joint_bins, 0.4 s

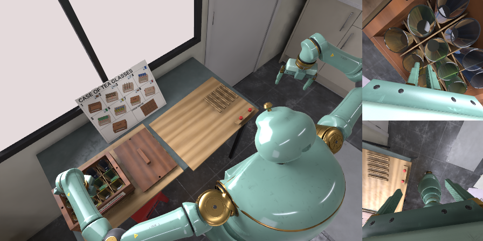R joints 141 78 -98 122 -124 147 -143, 341 -361 317, 1 0 -100, -74 -67 -1, 110. L joints 107 86 -103 75 123 -108 80, 391 642 115, -6 4 -100, 83 -56 -7, 18. Torso joints 302. Base. Camera 7 353 1066, 48 -22 -85, -48 -87 -5

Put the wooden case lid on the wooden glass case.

128 128 128 128 128 128 128 255 133 122 140 170 141 107 153 42 128 128 128 128
